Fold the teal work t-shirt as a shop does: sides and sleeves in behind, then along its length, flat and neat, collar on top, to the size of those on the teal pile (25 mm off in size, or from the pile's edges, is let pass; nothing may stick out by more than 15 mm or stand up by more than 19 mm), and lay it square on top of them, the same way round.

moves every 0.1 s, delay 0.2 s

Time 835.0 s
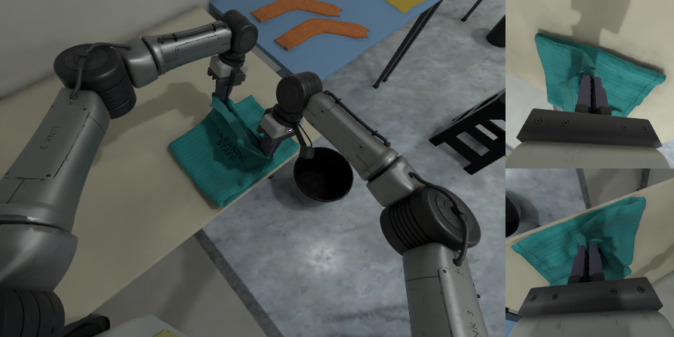C566 R511637324468591476426460446004e571596267 L478637370468591476574540554004e433580327 E526566

R506516504499500501500 L506516505
R506516504499500501500 L507516505
R506516505499500501500 L506517505
R505517504499500502500 L506517505
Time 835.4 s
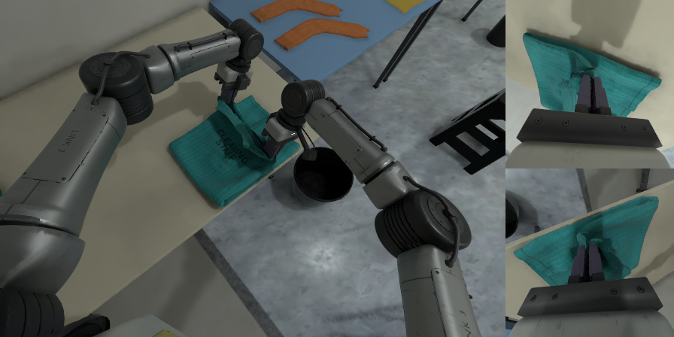C566 R514644326466591475427458446004e570599266 L481644372466591475573542554004e441584327 E526566

R504517503 L506517504501500499500
R504516503499500501500 L505517504
R504515503499500501500 L504516503
R504514503 L504514503
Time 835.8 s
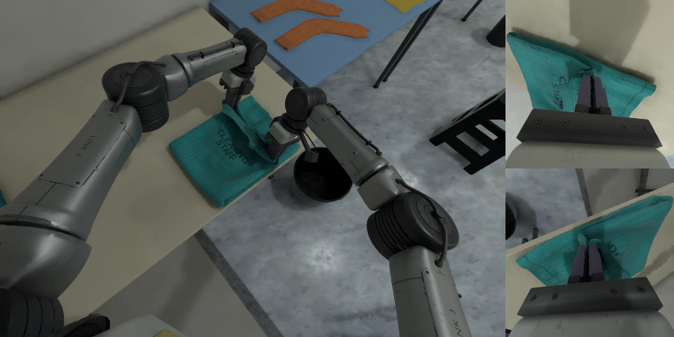C566 R516651327464589473428455447004e568602266 L484651374467591476573541554004e448588325 E526566

R503511502 L503511502
R502507501500500500500 L502507501
R500504500 L501504501
hold
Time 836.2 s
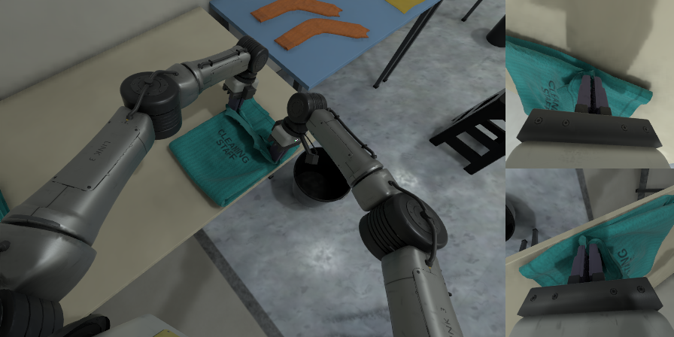C566 R518657328463589473429454447004e565604266 L486657375467591476573541555004e453592323 E526566

hold
hold
hold
hold
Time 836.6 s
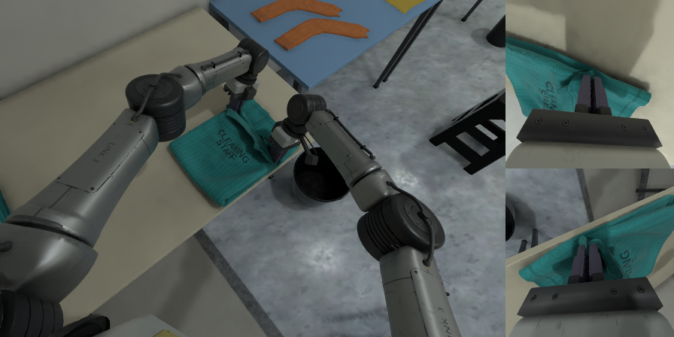C566 R518658328463589473429454447004e565604266 L486658375467591476573541555004e455592323 E526566

hold
hold
hold
R500500500500500501518 L499500500500500500519
hold
L500500500
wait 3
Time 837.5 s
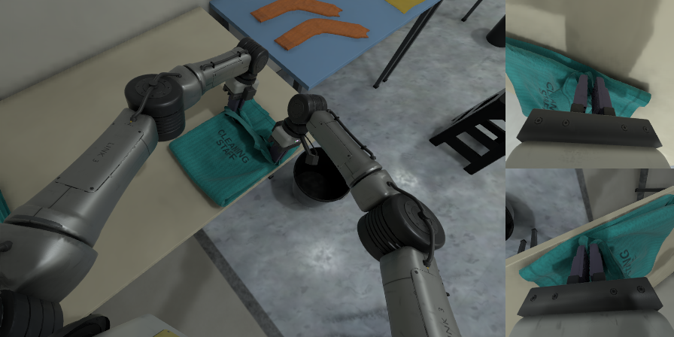C566 R518657329462588473429453447011e565604266 L486658375467591476573541555016e455592323 E526566

hold
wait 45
R503496502501500498500 L503496502501500498500
R507492505502500496500 L506492504502500497500
R509486507504500494500 L508485507503500495500
